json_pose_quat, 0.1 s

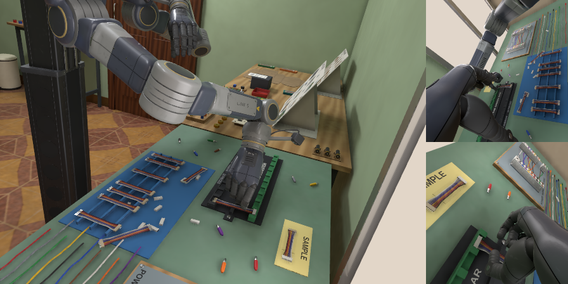R 514 -271 33, -1 -1 -100, -19 -98 1, 10, tips 18 29 106, 17 65 108, 6 44 74, -10 40 65, -21 39 59. L 252 39 319, 9 -24 -97, -33 91 -26, 96, tips 15 12 123, 21 -106 124, 4 -106 125, -13 -107 122, -28 -104 102. Base. Camera 437 -889 490, -4 90 -44, 99 10 12
{"right": {"position": [0.514, -0.271, 0.033], "rotation": [0.006, 0.996, -0.094, -0.003], "gripper": 0.010, "thumb": [0.018, 0.029, 0.106], "index": [0.017, 0.065, 0.108], "middle": [0.006, 0.044, 0.074], "ring": [-0.010, 0.040, 0.065], "little": [-0.021, 0.039, 0.059]}, "left": {"position": [0.252, 0.039, 0.319], "rotation": [0.022, -0.173, 0.976, -0.128], "gripper": 0.096, "thumb": [0.015, 0.012, 0.123], "index": [0.021, -0.106, 0.124], "middle": [0.004, -0.106, 0.125], "ring": [-0.013, -0.107, 0.122], "little": [-0.028, -0.104, 0.102]}, "base": [0.000, 0.000, 0.000]}

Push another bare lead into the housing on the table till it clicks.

{"right": {"position": [0.513, -0.271, 0.052], "rotation": [0.006, 0.996, -0.094, -0.004], "gripper": 0.011, "ring": [-0.010, 0.040, 0.066]}}
